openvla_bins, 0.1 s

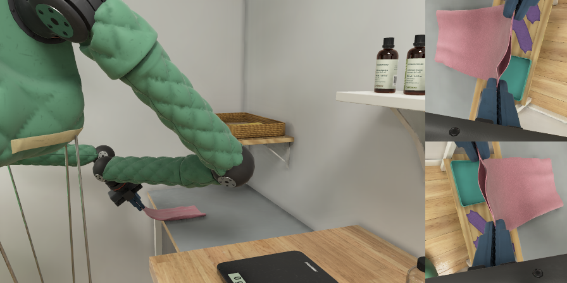R -268 240 1401, 45 70 55, 77 -61 15, 2. L -299 223 1494, 60 79 9, -78 61 -15, 2. Base. Camera 1360, 0 -98 -18

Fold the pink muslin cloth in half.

135 122 129 127 127 134 2 134 122 129 126 126 134 5 128 128 128
